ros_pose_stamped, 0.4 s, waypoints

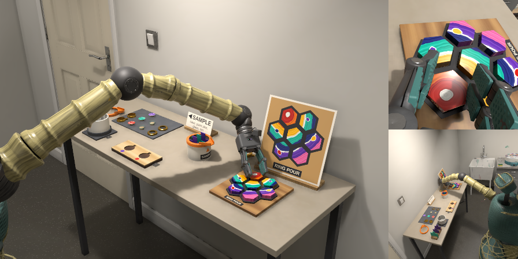R 727 -824 49, -51 -56 -65, -74 68 0, 49. Base. Camera -589 -1414 910, 75 49 -43, 54 -84 -2
pose: {position: {x: 0.7269, y: -0.8235, z: 0.0495}, orientation: {x: 0.365, y: -0.833, z: 0.168, w: 0.381}}
gripper: {position: 0.0488}
base: {forward: 0.0000, left: 0.0000, turn_left: 0.000}

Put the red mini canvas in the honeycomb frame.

pose: {position: {x: 0.7269, y: -0.8236, z: 0.0486}, orientation: {x: 0.365, y: -0.833, z: 0.168, w: 0.381}}
gripper: {position: 0.0642}
